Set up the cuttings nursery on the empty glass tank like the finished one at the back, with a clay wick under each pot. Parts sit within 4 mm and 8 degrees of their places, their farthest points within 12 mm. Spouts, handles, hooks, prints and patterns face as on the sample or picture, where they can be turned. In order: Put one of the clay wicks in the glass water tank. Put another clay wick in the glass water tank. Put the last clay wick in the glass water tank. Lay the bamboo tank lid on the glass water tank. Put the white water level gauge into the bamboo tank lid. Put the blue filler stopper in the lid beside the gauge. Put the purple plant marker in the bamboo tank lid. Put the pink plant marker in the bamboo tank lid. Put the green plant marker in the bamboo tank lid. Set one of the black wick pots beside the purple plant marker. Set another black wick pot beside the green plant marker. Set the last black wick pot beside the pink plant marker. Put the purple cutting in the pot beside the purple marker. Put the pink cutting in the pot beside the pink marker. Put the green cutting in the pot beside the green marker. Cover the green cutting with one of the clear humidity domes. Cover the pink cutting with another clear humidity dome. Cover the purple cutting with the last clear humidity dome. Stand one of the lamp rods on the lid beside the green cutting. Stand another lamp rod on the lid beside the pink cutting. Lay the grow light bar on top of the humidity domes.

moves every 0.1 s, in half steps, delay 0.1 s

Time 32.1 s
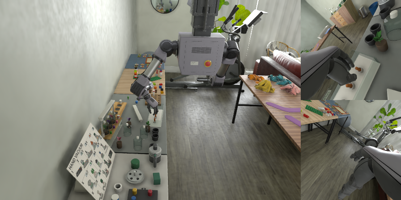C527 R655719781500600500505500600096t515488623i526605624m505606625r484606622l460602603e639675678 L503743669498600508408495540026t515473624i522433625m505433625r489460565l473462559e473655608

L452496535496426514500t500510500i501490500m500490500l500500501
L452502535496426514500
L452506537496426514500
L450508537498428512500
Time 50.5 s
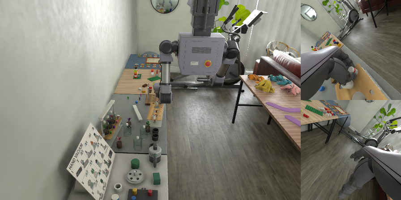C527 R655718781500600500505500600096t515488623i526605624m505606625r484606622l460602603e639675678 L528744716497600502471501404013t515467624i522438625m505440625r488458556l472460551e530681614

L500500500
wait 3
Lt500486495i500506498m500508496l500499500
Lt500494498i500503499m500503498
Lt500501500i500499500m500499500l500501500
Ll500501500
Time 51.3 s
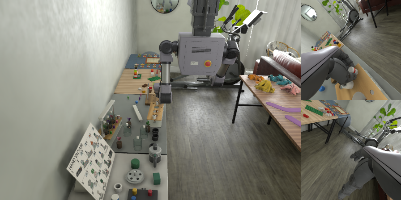C527 R655718781500600500505500600096t515488623i526605624m505606625r484606622l460602603e639675678 L528744716497600502471501404015t515468624i522437625m505439625r488458556l472460551e530681614

Li500499500
Lt500501500i500499500m500499500
Lt500502500i500498500m500498500
Lt500503500i500497500m500496500
Lm500497500
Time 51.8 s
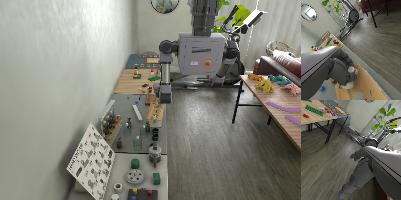C527 R655718781500600500505500600096t515488623i526605624m505606625r484606622l460602603e639675678 L528744716497600502471501404019t515470624i522435625m505438625r488458556l472461551e530681614

Lt500502500m500497500r500502505l500501504
Lr500503506l501502505
L500486500t500503500i500497501m500496500r500502507l501502505
L496470501502500498500t500503500i500498501r500500506l500501505
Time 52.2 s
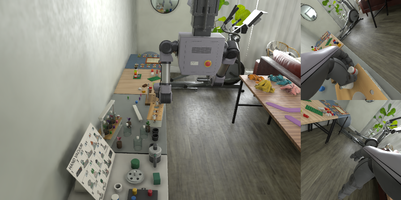C527 R655718781500600500505500600096t515488623i526605624m505606625r484606622l460602603e639675678 L528744716497600502471501404024t515472624i522433625m505434625r489460561l473462555e530681614

L474458512508498497500
L448454527515498496500i500501500m500500499
L423474541521498493500t500503500i500498500m500498500r500500501
L408502551524498491500
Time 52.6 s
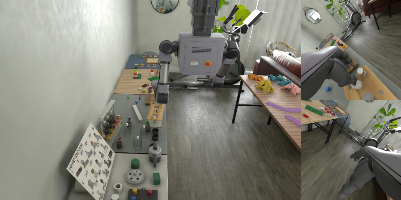C527 R655718781500600500505500600096t515488623i526605624m505606625r484606622l460602603e639675678 L520735720499600510472509405028t515475624i522431626m505432625r489460565l473463559e514679613

L401520554521498493500t500502500
L403524556515496494500
L402524558
L402522560496496499500
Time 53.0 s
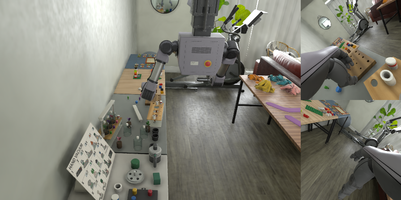C527 R655718781500600500505500600096t515488623i526605624m505606625r484606622l460602603e639675678 L499739733505597522475523406033t515477624i523429626m505429625r489460566l473463559e492675624

L404524561486496502500
L404524563477496505500
L410530560475496506500
L419538555475496506500
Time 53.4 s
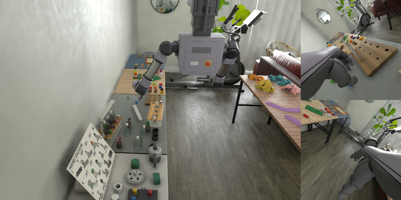C527 R655718781500600500505500600096t515488623i526605624m505606625r484606622l460602603e639675678 L476746747502600509477509403033t515477624i523429626m505429625r489460566l473463559e485674645

L448542535483498506500
L478540515492500503500
L494532499
L498516500
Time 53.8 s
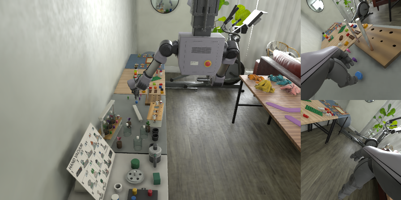C527 R655718781500600500505500600096t515488623i526605624m505606625r484606622l460602603e639675678 L469754751501600500478500403033t515477624i523429626m505429625r489460566l473463559e488673659

hold
hold
hold
L502514500
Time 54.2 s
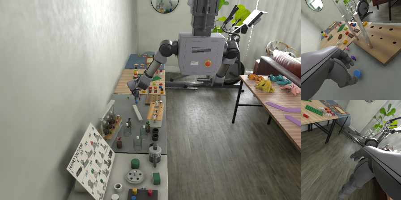C527 R655718781500600500505500600096t515488623i526605624m505606625r484606622l460602603e639675678 L468754752500600500478500403033t515477624i523429626m505429625r489460566l473463559e488673660

L500528500
L502536500
L500534502t500497500i500503500m500502500
L500522500t500494500i499507500m500505500
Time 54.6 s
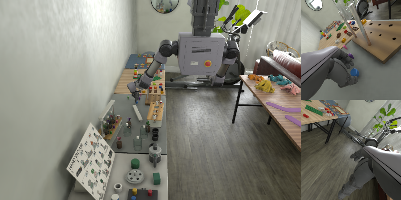C527 R655718781500600500505500600096t515488623i526605624m505606625r484606622l460602603e639675678 L469761752500600500478500403032t515477624i523429626m505430625r489460566l473463559e491673665

L500508500m500505500
Lt500495500i499507500m500505500
Lt500495500i499507500m500505500
Lt500501500i500502499m500505500
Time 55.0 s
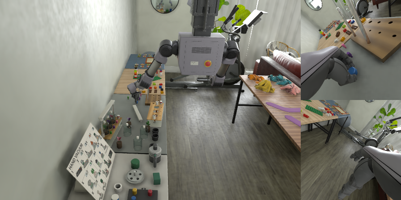C527 R655718781500600500505500600096t515488623i526605624m505606625r484606622l460602603e639675678 L469762752500600500478500403021t514472625i522436626m505436626r489460566l473463559e491673666

Lt501498500i500504499m500501500
Lt502486496i499508497m500504497r500500499l500500499
L500496500t503474491i499513496m500509495r500500497l500500498
L503478496502500500500t503468487i499517494m500513494l500500497
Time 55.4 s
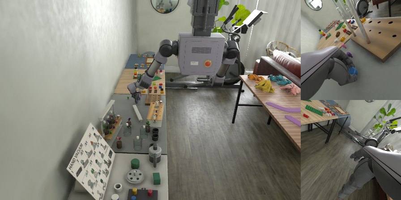C527 R655718781500600500505500600096t515488623i526605624m505606625r484606622l460602603e639675678 L469761752500600500478500402018t515471624i522437626m505437625r489460564l473463558e491673665

L512462488506500499500r500500497
L540456461519502497500i499518494r500500497l500500498
L572454438529504494500l500500498
L591452420527504492500t504472489r500500497l500500498
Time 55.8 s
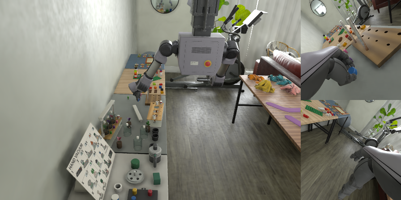C527 R655718781500600500505500600096t515488623i526605624m505606625r484606622l460602603e639675678 L477753745502599513477513404017t514469624i522437626m505437625r489460561l473463555e488675644

L592450423521504493500
L594448427507506497500i498519493r500499497l500499498
L598450427490506501500
L595456433477506505500
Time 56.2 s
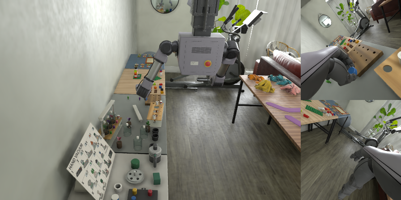C527 R655719781500600500505500600096t515488623i526605624m505606625r484606622l460602603e639675678 L500740727504599515473516405017t514470624i522437626m505437625r488459557l473462553e492674621

L588464438471504508500r500499499l500499499
L559498458475502506500
L534526477486502502500
L511526492494502501500t504475491i499517494m500512495r500499499l500499499
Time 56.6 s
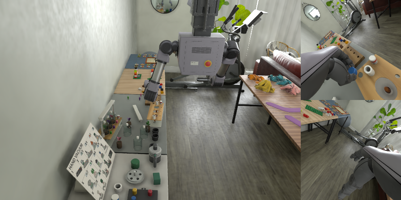C527 R655718781500600500505500600096t515488623i526605624m505606625r484606622l460602603e639675678 L510740718500600501471501404017t514470624i522437626m505437625r488458557l473461552e505678616

L502512498t504480493i499514495m500509496
Ll500499499
hold
hold
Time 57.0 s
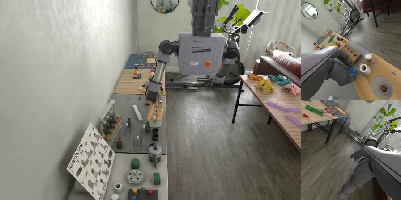C527 R655718781500600500505500600096t515488623i526605624m505606625r484606622l460602603e639675678 L511742718500600500471500404018t515470624i522437626m505437625r488457556l472460551e506678616

hold
L500502500
L500506498498500498500
L500510498
L500510500
L502508500
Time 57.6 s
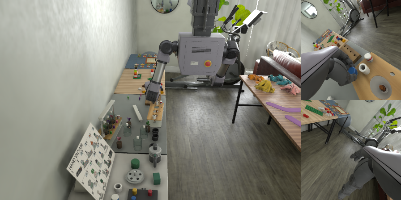C527 R655718781500600500505500600096t515488623i526605624m505606625r484606622l460602603e639675678 L511744718501600500471500404018t515470624i522437626m505437625r488457556l472460551e506678617

L500508500
hold
Lt502476492i499515495m500510497
Lt503473490i499517494m500511496
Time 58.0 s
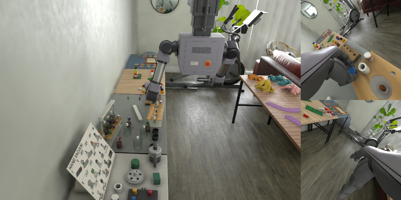C527 R655718781500600500505500600096t515488623i526605624m505606625r484606622l460602603e639675678 L511744718501600500471500404018t515471624i522438626m505438624r488457556l472460551e506678617

Lt503471488i499518493m500512495
L500504498t504470488
L500510498i498519493m500513494
L500516498t504470488
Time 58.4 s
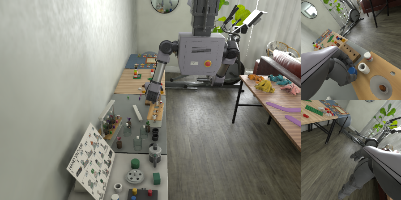C527 R655718781500600500505500600096t515488623i526605624m505606625r484606622l460602603e639675678 L511744718501600500471500404017t514470624i522438626m505438625r488457556l472460551e506678617

L500520498
L500522498
L500518498
hold
